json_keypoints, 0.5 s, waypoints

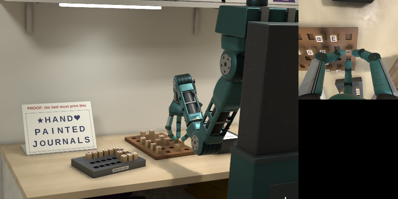R 518 -48 75, 0 0 -100, -90 43 0, 25, tips 0 -21 152, 18 10 152, -18 10 152. Base. Camera -1148 892 649, 88 -42 -22, -42 -90 5
{"arm": {"points": [518.2, -47.3, 194.8, 538.5, -57.4, 74.9, 498.3, -38.0, 74.8], "thumb": [0.0, -20.8, 152.2], "index": [17.9, 10.3, 152.1], "middle": [-17.7, 10.2, 152.5]}, "base": [0.0, 0.0, 0.000]}

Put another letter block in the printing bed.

{"arm": {"points": [518.3, -47.3, 163.5, 538.6, -57.3, 43.5, 498.5, -37.9, 43.4], "thumb": [0.0, -20.3, 152.5], "index": [18.3, 10.1, 152.2], "middle": [-18.1, 10.0, 152.6]}}
